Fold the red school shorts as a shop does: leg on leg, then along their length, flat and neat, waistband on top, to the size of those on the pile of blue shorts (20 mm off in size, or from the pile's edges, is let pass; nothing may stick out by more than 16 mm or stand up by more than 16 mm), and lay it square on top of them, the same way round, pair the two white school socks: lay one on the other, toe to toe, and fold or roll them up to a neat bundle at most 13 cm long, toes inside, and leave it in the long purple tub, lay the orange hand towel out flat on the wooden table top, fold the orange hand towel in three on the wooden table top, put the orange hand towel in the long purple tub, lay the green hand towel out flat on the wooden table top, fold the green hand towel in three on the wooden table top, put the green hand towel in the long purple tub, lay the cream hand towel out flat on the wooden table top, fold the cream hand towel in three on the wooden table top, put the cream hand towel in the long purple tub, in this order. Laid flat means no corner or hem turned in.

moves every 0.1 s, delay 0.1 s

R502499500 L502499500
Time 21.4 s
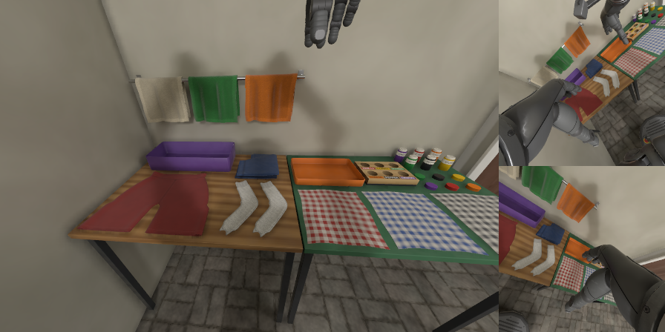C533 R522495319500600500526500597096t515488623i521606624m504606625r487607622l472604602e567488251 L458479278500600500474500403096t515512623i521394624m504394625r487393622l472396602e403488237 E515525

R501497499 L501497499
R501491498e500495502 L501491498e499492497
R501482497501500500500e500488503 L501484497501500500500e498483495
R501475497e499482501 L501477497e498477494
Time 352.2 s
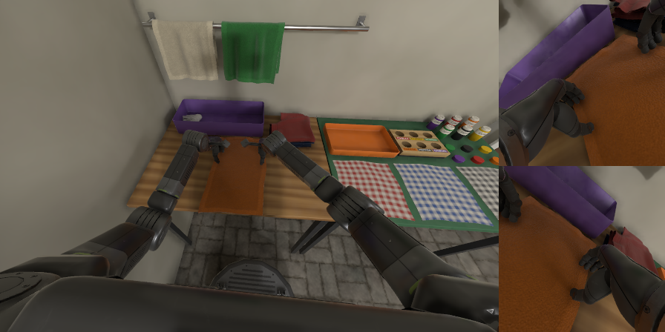C553 R514655382491600500501500600052t515513624i521580625m504579625r487580622l472583609e565602293 L465656385509600499485500401052t515488625i521420625m504421625r487420621l472417610e432616288 E505552

R501500503 L501499504t501498500m500497501
R501497502m500503501 L501496503
R501493500m500504501 L501493501
R501491499 L500490499t500499499
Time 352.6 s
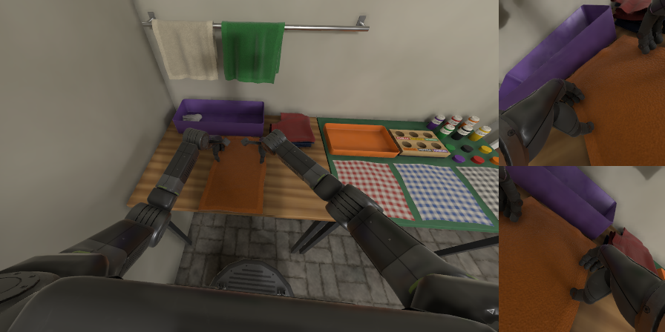C553 R515654383491600500501500600052t516513624i521580625m504581626r487580622l472583609e565602294 L465655386509600499485500401052t515486625i521420625m504418626r487420621l472417610e432615289 E505552

R501490499m500501500 L500489499t500500499m500501500
Rt499500500m500498499
hold
hold
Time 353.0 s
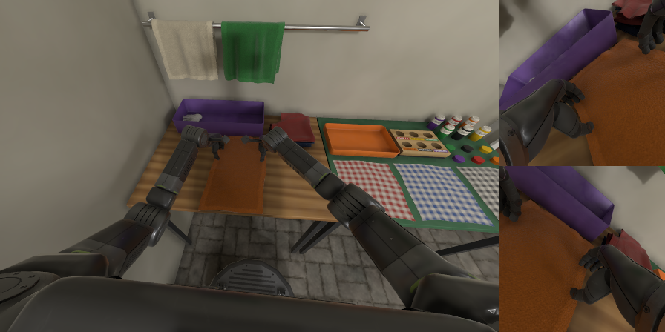C553 R515652383491600500501500600052t515514624i521580625m504582625r487580622l472583609e565601294 L465652386509600499485500401052t516486624i521420625m504419626r487420621l472417610e432615289 E505552

hold
L501498499
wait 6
L501498499
hold
hold
hold
R501502499 L501502499
R501506499 L500506499
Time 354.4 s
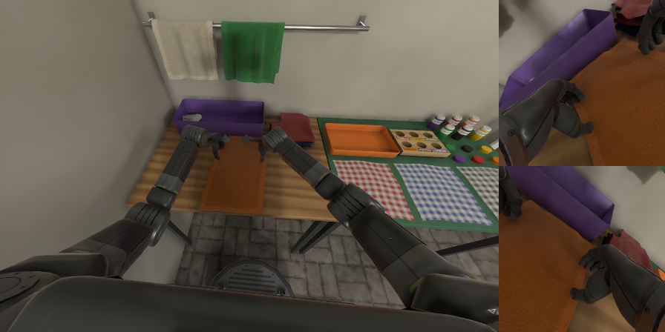C553 R515652383491600500501500600052t515513624i521580625m504581625r487580622l472583609e565601294 L465652386509600499485500401052t516486624i521420625m504419626r487420621l472417610e432615289 E505552

R500508499 L500509498
R500507499 L500508499
R500504499 L501505499
R501502499
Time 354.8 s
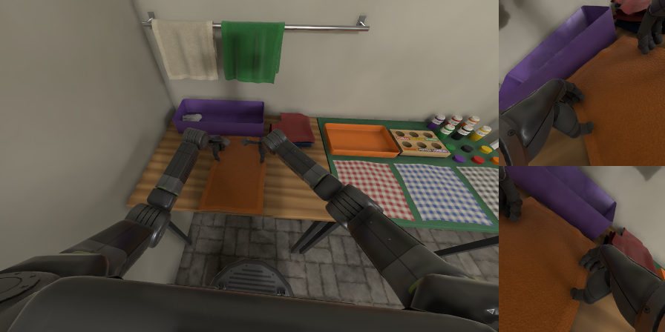C553 R515655383491600500501500600052t515513624i521580625m504580625r487580622l472583609e564602293 L465655386509600499485500401052t516486624i521420625m504420626r487420621l472417610e432616288 E505552

hold
Lt499500501
Rm500500501
Rt500505500i500495500m500496501r500495500l500495500 Lt500495500i500505500m500505500r500505500l500503500
hold
Ri500495500m500495500r500495500l500495500 Li500505500m500505500r500505500l500503500
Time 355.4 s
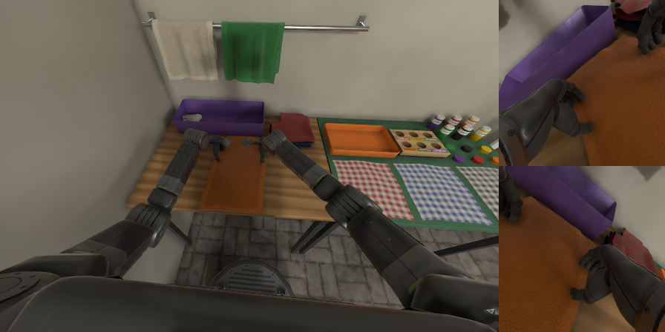C553 R515655383491600500501500600051t515514624i521579625m504580625r487580622l472582609e564602294 L466655386509600499485501401050t515486625i521421625m504420625r487420621l472417610e432616289 E505552

Rt500504500i500495500m500495500r500494500l500495500 Lt500496500i500505500m500505500r500505500l500503500
Rt500504500i500495500m500495500r500494500l500495500 Lt500496500i500505500m500505500r500505500l500503500
Rt500504500i500495500m500495500r500494500l500495500 Lt500496500i500505500m500505500r500505500l500503500
Rt500504500i500495500m500495500r500494500l500495500 Lt500496500i500505500m500505500r500505500l500503500
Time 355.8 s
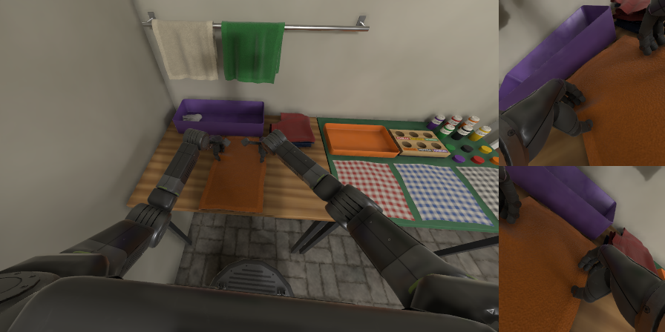C553 R515655383491600501501500600040t515519624i521573625m504574625r487572622l472574609e564602294 L466655386509600499485501401039t515481624i521427625m504426625r487427621l472422610e432616289 E505552

Rt500504500i500495500m500496500r500494500l500495500 Lt500496500i500505500m500505500r500505500l500503500
Rt500505500i500494500m500496500r500494500l500495500 Lt500495500i500505500m500505500r500505500l500504500
Rt500505500i500494500m500496501r500494500l500495500 Lt500495500i500506500m500505500r500505500l500504500
Rt500505500i500494500m500496501r500494500l500495500 Lt500495500i500506500m500505500r500505500l500504500
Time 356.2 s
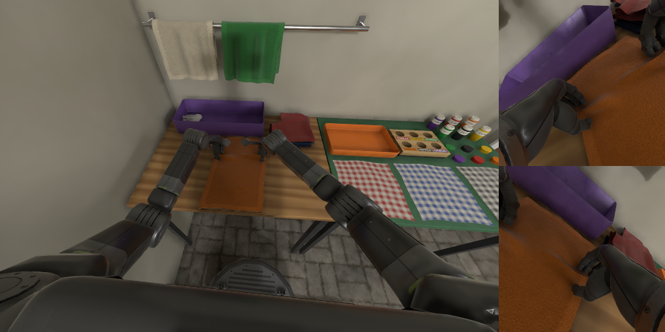C553 R515655383491600500501500600031t515522625i521567626m504569625r487564622l472568609e564602294 L466655386509600499485501401030t515478625i521433626m504432625r487434621l472426610e432616289 E505552

Rt500506500i500494500m500496501r500494500l500495500 L500500499t500495500i500506500m500505500r500505500l500504500
Rt500506500i500494500m500495500r500494499l500495500 Lt499494500i500506500m500505500r500505500l500505500
Rt500506500i500493500m500495500r500494499l500495500 Lt499494500i500506500m500505500r500505500l500505500
Rt500506500i500493500m500495500r500494500l500495500 Lt500494500i500506500m500505501r500505500l500506500
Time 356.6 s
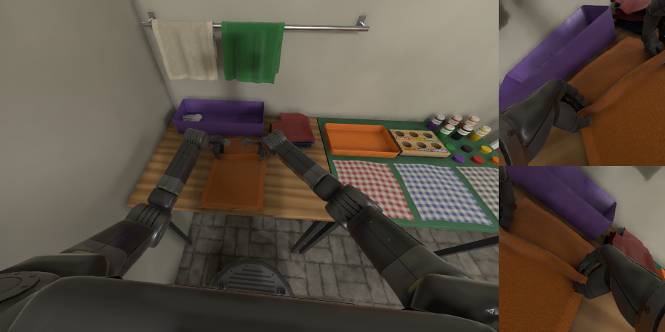C553 R515655383491600500501500600019t515528625i521561626m504564625r487557622l472562609e564602294 L466655386509600499485501401018t515472625i521440626m504438625r487440622l472431610e432616289 E505552

Rt500506499i500493499m500495500r500495500l500495500 Lt500494499i500507499m500504500r500505500l500506500
Rt500507499i500492499m500495500r500495500l501495500 Lt500493499i500507499m500505500r500505500l500506500
Rt500506500i500493499m500496501r500495500l501494500 Li500506499m500505500r500505500l500506500
Rt500506500i500493498m500496500l500494500 Lt500494500i500506499m500505500r500505500l500506500
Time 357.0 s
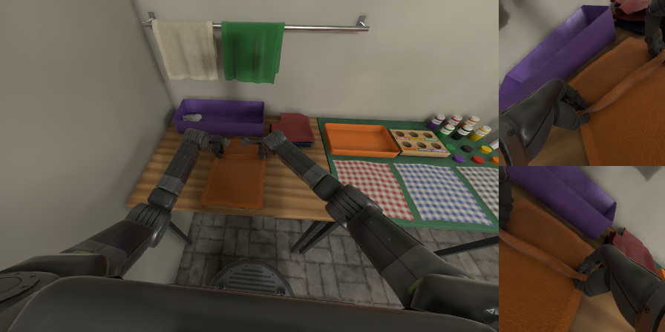C553 R515655383491600500501500600006t515533625i522553626m504556625r487550622l472555609e564602294 L466655386509600499485501401006t515467625i521447626m504445625r487446622l472439610e432616289 E505552

Rt500502499i499496499m500495500l500495500 Lt500498500m500505500r500506500l501506500
Rm500494500 Lt500498499i500503499m500506499l501506500
Ri499497499 Lm500506499l500506499
Rm500494499 Lt501486497i499506498m500502499l500505499
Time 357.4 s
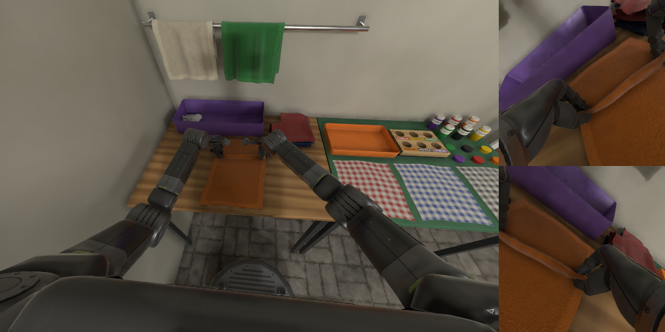C553 R515655383491600500501500600005t515532625i521551626m504553626r487547622l472550609e564602294 L466655386509600499485501401005t515469626i521449626m504448626r487452622l473446610e432616289 E505552

Rt501512497i500494498m500499499 Lt502472491i498512495m501504497
Rt502526492i499488495m500496497 Lt504461483i498518491m501507494
Rt504537484i498481491m500493495 Lt505460481i498521490m501510495
Rt505538482i497480490m501491495 Lm501510495
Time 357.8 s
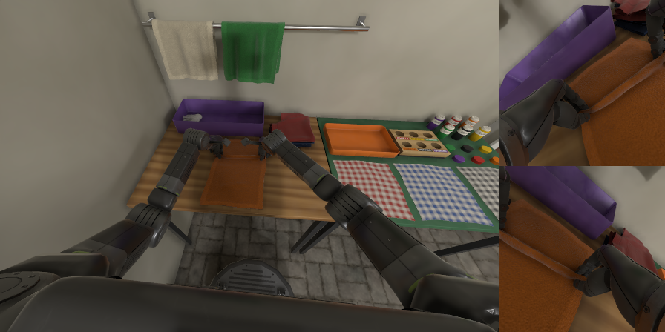C553 R514655383491600500501500600002t515533625i522550626m504551625r487547622l472549609e564602294 L466655386509600499485500401002t515466625i520448626m504449625r487453622l472451609e432616289 E505552

Rm501490495
Rt505537482 Li497523489
Lt504462481
Ri497479490
Rm501489495
Ri497479490
Rt504538482
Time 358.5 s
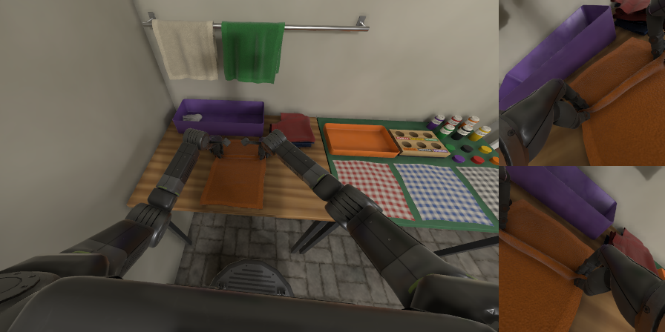C553 R514655383491600500501500600001t515534625i522550626m503552625r487547622l472549609e564602294 L466655386509600499485500401001t516465625i522448626m506449625r487453622l472451609e432616289 E505552

Rm501489495
Ri497479490
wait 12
R502498497 L500497497
R502495495 L500493496
R501492494 L500490494
R500488493501500500500 L500488493
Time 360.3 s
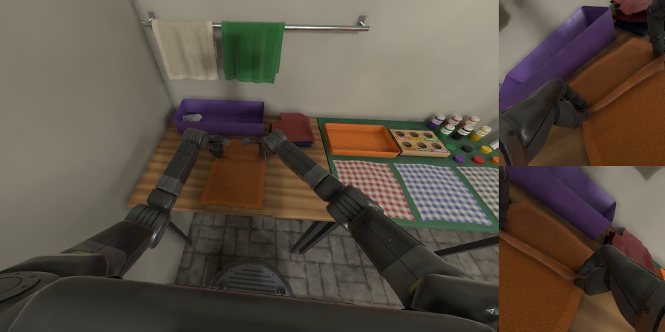C553 R515654382491600500501500600001t515535625i521550625m503552626r487547622l472549609e566602293 L465653384509600499485500401001t516465625i522448626m506449626r487453622l472451609e431616287 E505552

R500486492 L499487492501500500500
R500487492501500500500 L499486493
R500487492501500500500 L500486492501500500500
R500486491501500500500 L500486491501500500500
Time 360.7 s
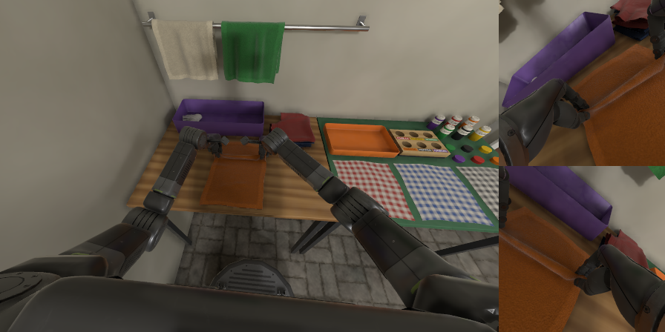C553 R514649379491600501501499600001t515535625i521550625m503552626r487547622l472549609e568603292 L465648382509600500485502401001t516465625i522448626m506449626r487453622l472451609e430617286 E505552

R500484490502500500500e511500498 L499485490502500500500
R500484489502500500500 L499484489502500499500
R500484488502500500500m502488494 L499484488502500499500
R499484487502500500500 L499484488502500500500
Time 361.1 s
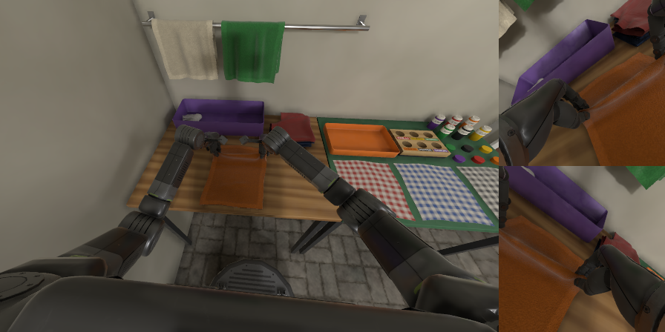C553 R514643375492600504501496600001t515535625i521550625m503552626r487547622l472549609e572603291 L465643378510599503485504401001t516465625i522448626m506449626r487453622l472451609e428618284 E505552

R499484486503499500500 L499484487503500500500
R499483486504499500500 L499482486503500500500
R500482485504500500500 L499482484504500499500
R499481483504500500500 L499480484505500499500
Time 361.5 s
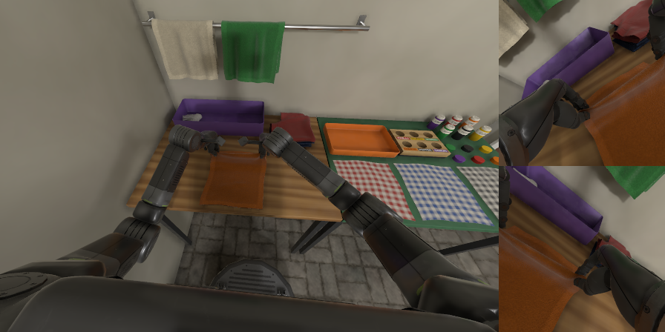C553 R513636370491599509501491600001t515535625i521550625m508552626r487547622l472549609e576605288 L464636372510599508485510402001t516465625i522448626m506449626r487453622l472451609e425620279 E505552

R499480482506500500500 L498480482505500499500
R499480481507500500500 L498480482506500499500
R498482480507500500500 L498483481507501499500
R498486480507500500500 L498486480508501499500
